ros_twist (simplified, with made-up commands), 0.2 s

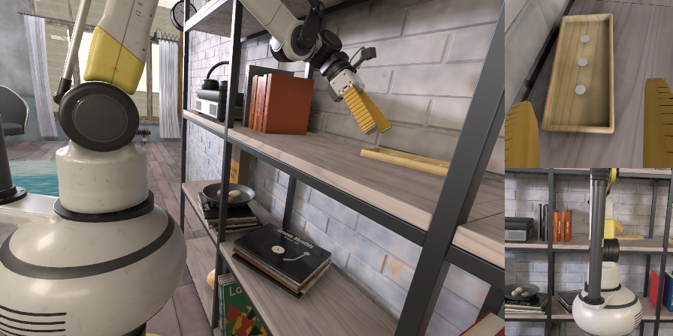R 209 -575 520, -40 -58 -71, -83 55 2, 111. Camera -421 -318 572, 96 6 -28, 9 -99 10

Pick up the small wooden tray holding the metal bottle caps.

twist: {linear: {x: -0.009, y: -0.032, z: -0.003}, angular: {x: -0.01, y: -0.05, z: -0.03}}
gripper: {position: 0.111}
